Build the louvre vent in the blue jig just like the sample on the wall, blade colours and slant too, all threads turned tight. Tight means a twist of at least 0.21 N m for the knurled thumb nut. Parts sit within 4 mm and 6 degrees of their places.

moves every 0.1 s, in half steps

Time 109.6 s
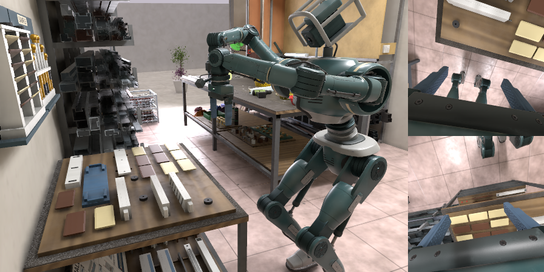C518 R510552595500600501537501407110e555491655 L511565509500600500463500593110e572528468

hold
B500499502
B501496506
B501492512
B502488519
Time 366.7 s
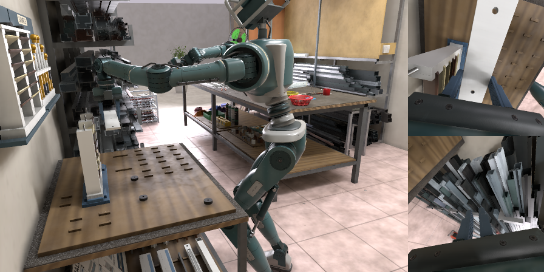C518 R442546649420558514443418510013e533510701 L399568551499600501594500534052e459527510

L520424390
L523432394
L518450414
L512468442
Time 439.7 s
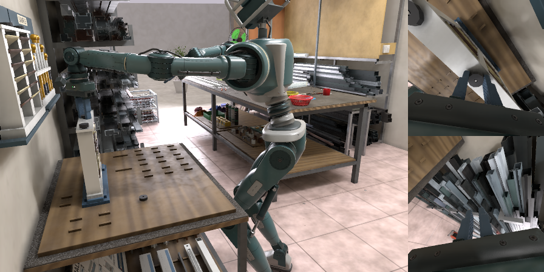C518 R442546649420558514443418510013e533510701 L387560515499600501419499559028e461515504

hold
hold
hold
L500500500500518500500
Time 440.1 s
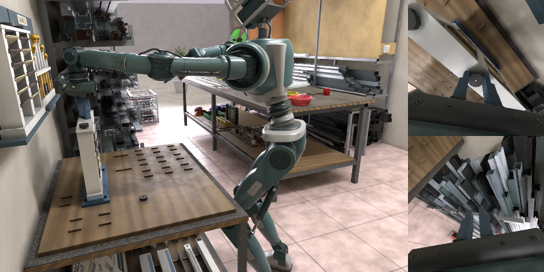C518 R442546649420558514443418510013e533510701 L387560515499600501421499562027e461515504

L500500500500536500500
L500500500500546502500
L500500502500550502500
L502500500500550500500
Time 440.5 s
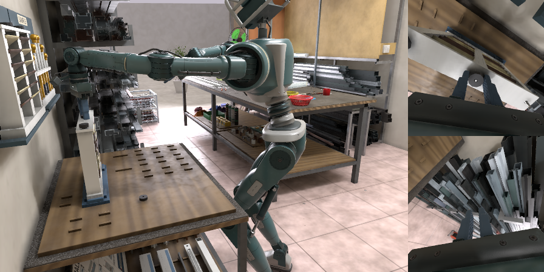C518 R442546649420558514443418510013e533510701 L387560515499600501444498583030e461515503

L502500500500548500500
L500500500500548500500
L500500498498544500516
L500500500498530500500
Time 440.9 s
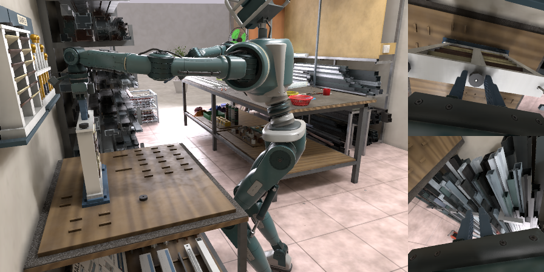C518 R442546649420558514443418510013e533510701 L387560515499600501473499596040e461515503

L500498500500512500500
hold
hold
hold
L500496500
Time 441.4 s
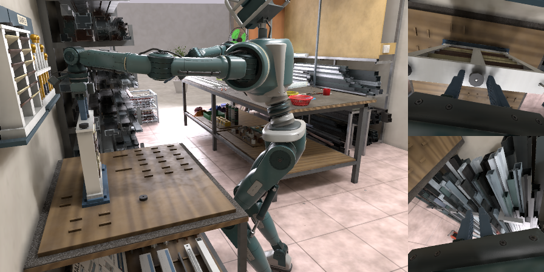C518 R442546649420558514443418510013e533510701 L387559515499600501475499597046e461515503

L500478500
L504460497500494500500
L520452485500472500500
L538456470500448500500
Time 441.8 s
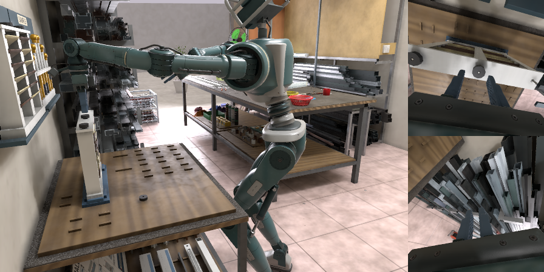C518 R442546649420558514443418510013e533510701 L390552513499600501463499593046e462513502

L556476455500434500500
L565496450502428500500
L573514447502424500500
L575524446502424498500
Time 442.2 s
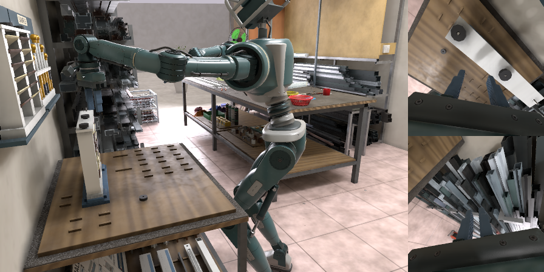C518 R442546649420558514443418510013e533510701 L404551503498600501422498562046e473515484

L575532446500424498500
L573534445500424498500
L575536444502424500500
L575538444502424500500
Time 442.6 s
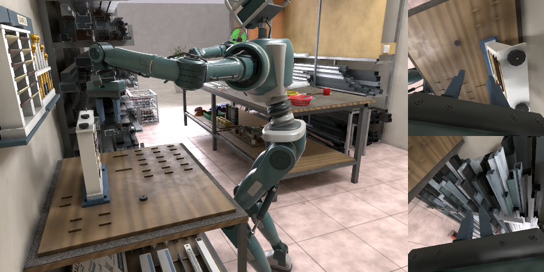C518 R442546649420558514443418510013e533510701 L420559492498600501401498513046e488519469

L575542446502426498500
L573544447500426498500
L573546445500424498500
Re500498500 L573548445500424500500e582510468
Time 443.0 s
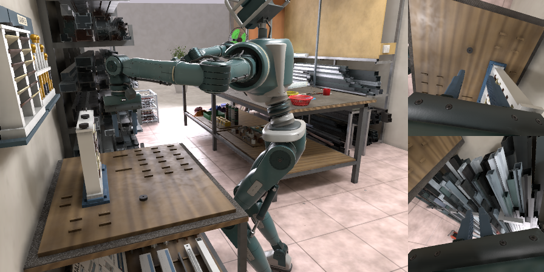C518 R442546649420558514443418510013e533510701 L435568480499600500408499460046e504521460

L571550447502426500500e581512474
L569550449502426500500e580510480
L571552447500424498500e577506485
L569552447500424498500
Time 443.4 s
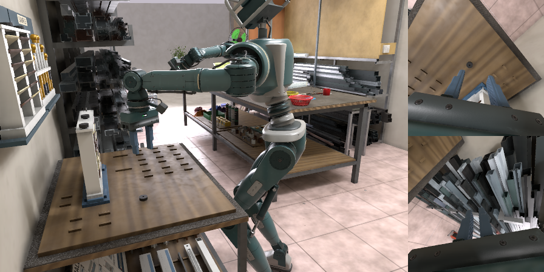C518 R442546649420558514443418510013e533510701 L450579470499600501442500418046e521523455

L569556449500426500500
L568556452500426500500
L566558452500426500500e561506501
L562560452500426498500e555508502
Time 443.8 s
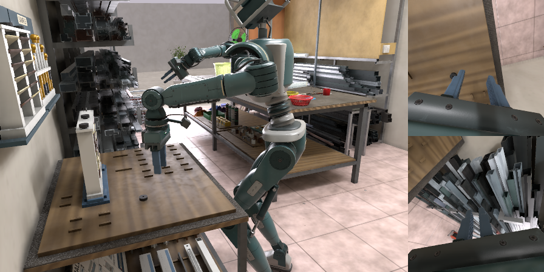C518 R442546649420558514443418510013e533510701 L463591460499600501492501400046e536523454

L558564455500426500500e547506503
Re500500500 L557564459500424500500e541506504
L549564464500428500500e535510505
L540562470500434500500e519510503
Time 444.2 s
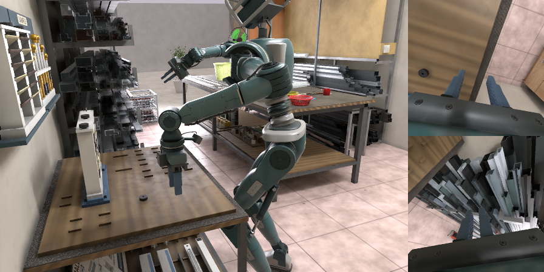C518 R442546649420558514443418510013e533510701 L474605452499600501543501410046e545525455

L527552480500448500500e512508502
L516534487498466500500
L507514495498484500500
hold
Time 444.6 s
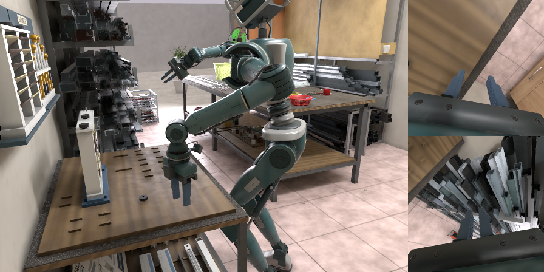C518 R442546649420558514443418510013e533510701 L477611450499600500562501421046e546526455

hold
L500500500
B500500499
B500500491
B500500475
B499501456
